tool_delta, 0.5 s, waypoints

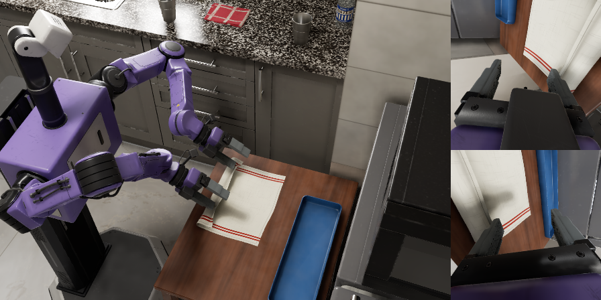R -87 1294 923, 79 56 -24, 53 -83 -20, 82. L -22 1293 1082, 79 55 -25, -52 83 20, 82. Camera 1389, -4 76 65, 100 5 0

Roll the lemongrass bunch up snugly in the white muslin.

R501500505483501499510 L501501504515499499510
